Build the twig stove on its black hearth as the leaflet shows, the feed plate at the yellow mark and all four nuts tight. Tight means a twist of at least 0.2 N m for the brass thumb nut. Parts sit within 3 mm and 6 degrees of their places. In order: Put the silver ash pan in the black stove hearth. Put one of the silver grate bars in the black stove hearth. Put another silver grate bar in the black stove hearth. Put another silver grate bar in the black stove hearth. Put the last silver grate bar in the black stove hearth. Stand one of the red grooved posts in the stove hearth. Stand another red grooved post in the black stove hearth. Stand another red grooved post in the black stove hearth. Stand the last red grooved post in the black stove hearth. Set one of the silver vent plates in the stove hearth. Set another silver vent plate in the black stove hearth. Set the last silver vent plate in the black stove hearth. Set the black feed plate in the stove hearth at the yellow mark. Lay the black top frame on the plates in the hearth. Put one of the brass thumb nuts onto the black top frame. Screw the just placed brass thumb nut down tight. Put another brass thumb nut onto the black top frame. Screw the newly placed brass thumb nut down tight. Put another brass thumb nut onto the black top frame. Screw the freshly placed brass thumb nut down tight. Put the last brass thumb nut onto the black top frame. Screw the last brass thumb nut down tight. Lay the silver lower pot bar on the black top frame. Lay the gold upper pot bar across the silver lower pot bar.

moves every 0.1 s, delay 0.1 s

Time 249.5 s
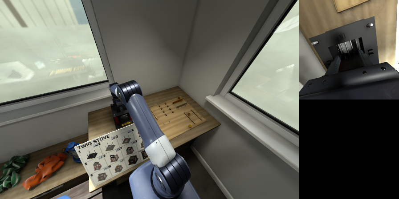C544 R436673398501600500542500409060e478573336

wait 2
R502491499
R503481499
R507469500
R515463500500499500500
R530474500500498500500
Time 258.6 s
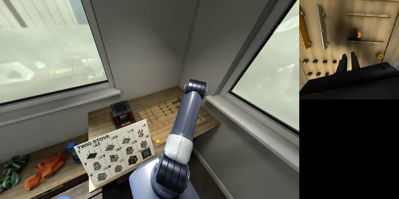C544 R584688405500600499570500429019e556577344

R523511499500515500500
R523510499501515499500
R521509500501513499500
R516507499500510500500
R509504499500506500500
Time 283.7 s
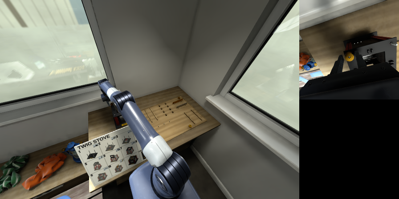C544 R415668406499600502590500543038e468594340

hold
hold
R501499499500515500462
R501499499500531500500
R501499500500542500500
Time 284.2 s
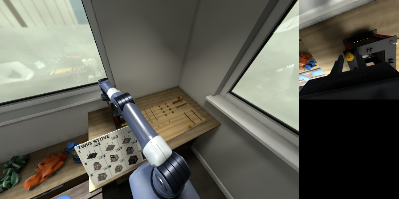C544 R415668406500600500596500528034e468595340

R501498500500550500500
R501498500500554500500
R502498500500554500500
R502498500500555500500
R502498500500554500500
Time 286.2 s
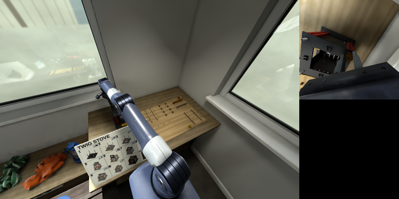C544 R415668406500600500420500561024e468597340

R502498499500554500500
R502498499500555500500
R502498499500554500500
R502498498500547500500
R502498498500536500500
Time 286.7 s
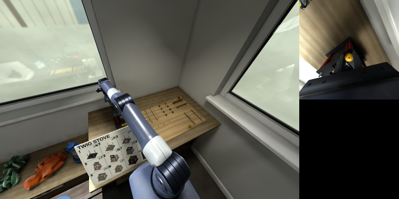C544 R415668406500600500500500600024e468596340

R502498498500520500500
R502498498500507500500
hold
hold
R502498498500485500510
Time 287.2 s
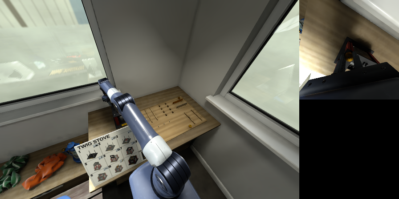C544 R415668406500600500534500594024e468596340

R502498498500469500509
R502498499500457500500
R501499500500449500500
R501500500500446500500
R501500499500445500500
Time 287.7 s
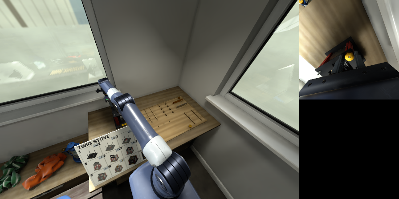C544 R415668406500600500475500597033e468596340

R501500499500446500500
R501499499500446500500
R502499499500445500500
R502499499500446500500
R501499500500446500500
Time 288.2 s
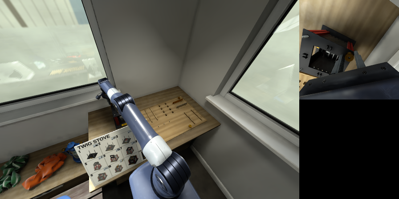C544 R415668406500600500402500518033e468596340

R501499500500445500500
R501499499500445500500
R502499499500446500500
R501499499500445500500
R501499500500445500500
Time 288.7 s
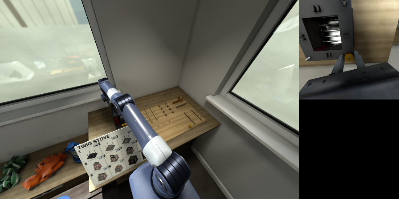C544 R415668406500600500427500431033e468597340

R501499500500445500500
R502500499500446500500
R502500499500446500500
R501499499501444500500
R501499500500446500500
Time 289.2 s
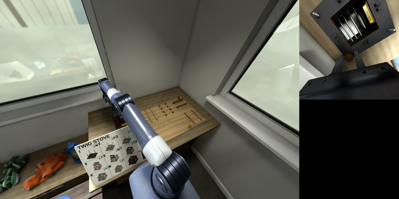C544 R415668406501600500533500405033e468596340

R501498499500446500500
R501499500500446500500
R501498499500446500500
R501500499500445500500
R501499500500448501500
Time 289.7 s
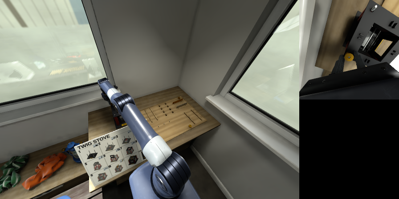C544 R415668406501600500598499479033e468597340

R501499500500453500500
R502499500500467500467
R501499499500495500500
R501499499500522500500
R501499499500541501500
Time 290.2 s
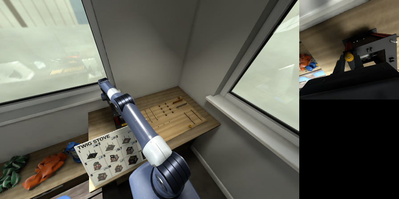C544 R415668406500600500596500528026e468597340

R501499499500550501500
R501499499500554500500
R501499499500555500500
R501499499500554500500
R501499499500554500500
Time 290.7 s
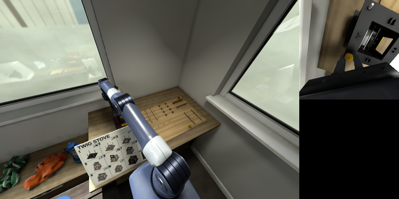C544 R415668406500600500578500437025e468596340

R501499499500554500500
R501499499500555500500
R501499499500555500500
R501499499500555500500
R501499499500554501500
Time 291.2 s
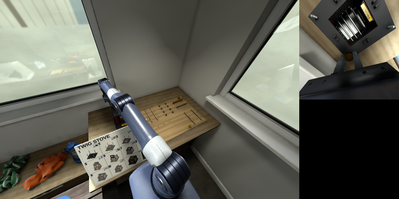C544 R415668406501600500486500401025e467597340

R501499499500555501500
R501499499500554500500
R501499499500555500500
R501499499500555500500
R501499499500555500500
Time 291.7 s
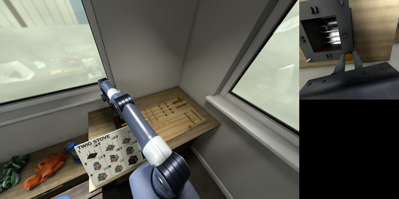C544 R415668406501600500407501462025e467598340

R501499499500555501500
R501499499500555501500
R501499499500554500500
R501499499500555500500
R501499499500556500500
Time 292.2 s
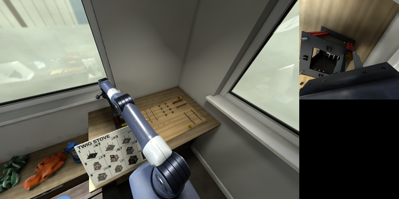C544 R415668406500600500420501560025e467597340

R501499499500555500500
R502499499500554500500
R502499499500553500500
R502498499500546500500
R502498499500536500500
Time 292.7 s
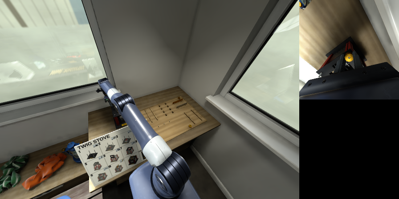C544 R415668406500600500509500600024e468597340

R502498499500521500500
hold
hold
R502498499500485500510
R502498499500470500509
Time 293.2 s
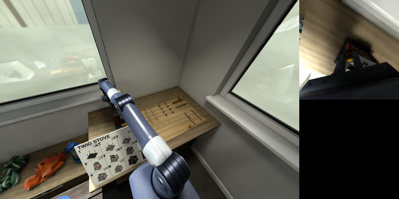C544 R415669406500600500532500595024e468597340

R501499499500457500500
R501500499500449500500
R501500499500446500500
R502498500500446500500
R502499500500446500500
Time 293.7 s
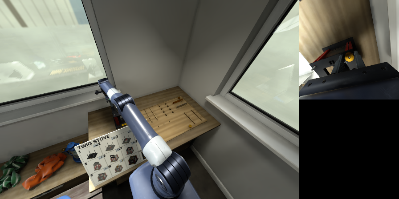C544 R415668406500600500455500589033e467597340

R501499499500445500500
R501499499500445500500
R501499499500446500500
R502499500500446500500
R502499500500446500500
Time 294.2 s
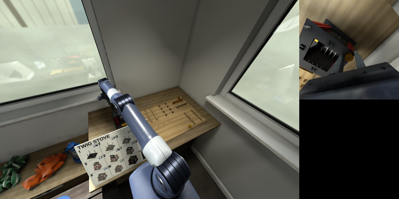C544 R415668406501600500400501507033e467597340

R501499499500446500500
R501499499500445500500
R501499499500445500500
R501499500500446500500
R501499500500445500500
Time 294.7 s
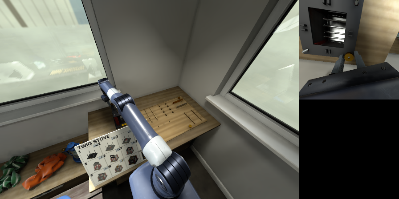C544 R415668406500600500452500413033e467597340

R502499499500445500500
R502499499500445500500
R501499499500445500500
R501500499500446500500
R501499499500446500500
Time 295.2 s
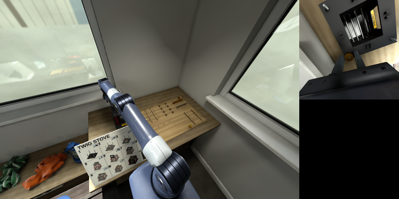C544 R415668406500600500551500414033e468597340

R501499500500446500500
R501499500501446500500
R501499499501446500500
R501498499500447500500
R501499500500454500500
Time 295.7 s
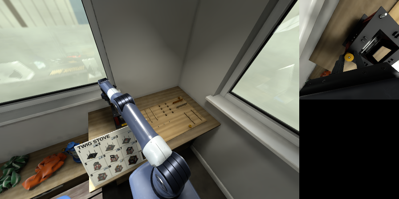C544 R415668406500600500600500500033e467597340

R501500500500466500467
R501499499500494500500
R502499499500522500500
R501499499500541501500
R501499499500551501500
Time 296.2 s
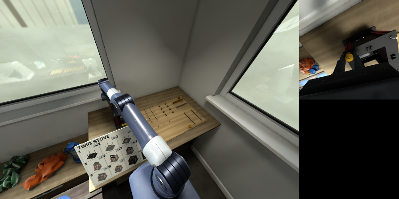C544 R415669406500600500599500514025e468596340

R501499499500555500500
R501499499500554500500
R501499499500555500500
R501499499500554500500
R501498499500554500500
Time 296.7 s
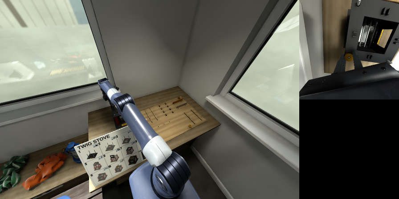C544 R415669406500600500563500423024e467597340

R501498499500555500500
R501498499500555500500
R501498499500554501500
R501498499500554501500
R501498499500555500500
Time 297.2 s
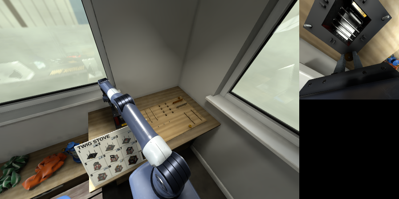C544 R415669406500600500465500406024e468597340

R501498499500554500500
R501498499500554500500
R501498499500555500500
R501498499500554500500
R501498499500555500500
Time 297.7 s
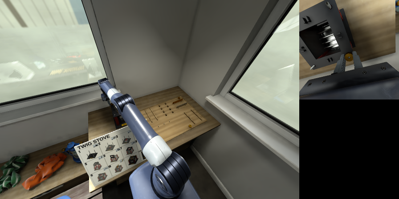C544 R415669406500600500404500472024e467598340

R501498499500555500500
R501498499500554500500
R501498499500555500500
R501498499500554500500
R501498499500555500500
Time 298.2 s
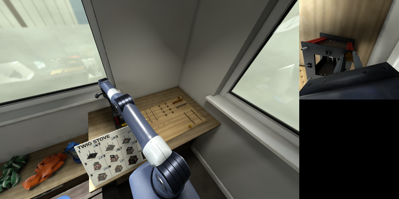C544 R415669406500600499434501576024e468597340

R501498499500555500500
R501498499500553500500
R501498499500546500500
R501498499500537500500
R501498499500521500500
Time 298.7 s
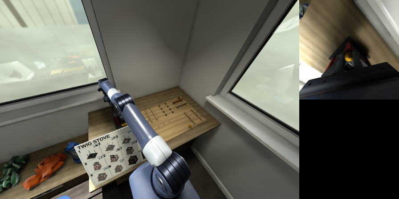C544 R415669406500600499523501597024e468597340

hold
hold
R501498499500486500510
R501498499500470500509
R501498499500457500500
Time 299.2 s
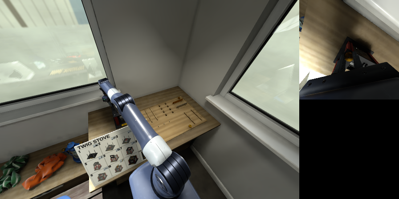C544 R415668406500600500519500598032e468597340

R502500499500450500500
R502500499500447500500
R502499500500445500500
R501499500500445500500
R501500499500445500500
